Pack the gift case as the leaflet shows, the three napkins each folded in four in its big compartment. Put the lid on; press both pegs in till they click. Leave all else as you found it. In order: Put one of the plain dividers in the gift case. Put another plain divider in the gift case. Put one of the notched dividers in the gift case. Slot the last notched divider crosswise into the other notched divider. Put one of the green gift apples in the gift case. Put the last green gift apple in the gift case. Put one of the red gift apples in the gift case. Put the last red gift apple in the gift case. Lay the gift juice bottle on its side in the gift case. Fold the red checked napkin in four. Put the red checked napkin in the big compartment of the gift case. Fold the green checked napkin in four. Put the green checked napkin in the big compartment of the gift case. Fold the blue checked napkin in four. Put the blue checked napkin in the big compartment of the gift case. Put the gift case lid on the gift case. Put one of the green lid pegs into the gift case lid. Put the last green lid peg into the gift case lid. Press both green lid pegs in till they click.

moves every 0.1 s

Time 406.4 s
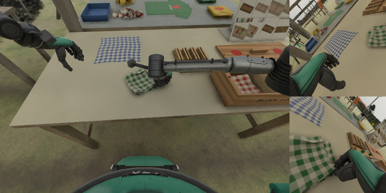C557 R518612343505600497538500592002t515538623i520554624m504555625r487553622l472555609e585543295 L423581349500600500469500405056t515489625i521417626m504418626r488417622l472415609e375538251 E500549

Ri501506501l500507500
Rt500496501
Rt500495501i501506501m500501500r500502500l500504500
R501501500t500494501i500506501
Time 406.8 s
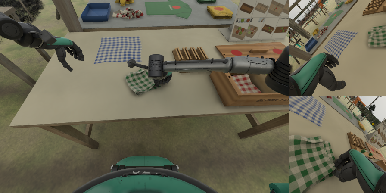C556 R518612343505600498538500592008t515536624i521558625m504560625r487560622l472562609e585543295 L423581349500600500469500405056t515489625i521417626m504418626r488417622l472415609e375538251 E500549

R501500499t500493501i500507501m500502500r500503500l500502500
Ri500506501
R500499500t500495501i500505501m500502500l500502500
R501498500
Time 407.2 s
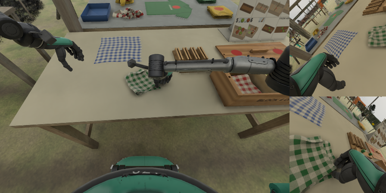C556 R518611343505600497538501592018t515530625i521564626m504562625r487562622l472564609e585542295 L423581349500600500469500405056t515489625i521417626m504418626r488417622l472415609e375538251 E500549

R502498500t501497500i500503500m500502500r500501500
R505498499t500501500i500499500l500501500
R506497498m500502500r500502500l500502500
R507496498
